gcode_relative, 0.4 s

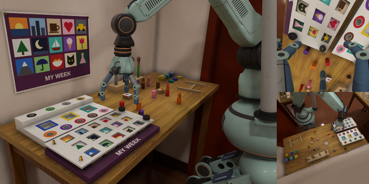R 349 375 102, 0 1 -100, 99 -13 0, 124, tips 0 -70 147, 60 34 147, -60 35 147. Base. Camera -97 951 370, 51 -79 -33, -83 -55 4

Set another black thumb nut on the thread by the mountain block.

G91 G1 X-0.1 Y-0.1 Z11.8 A0.0 B0.0 C0.0 S123.7
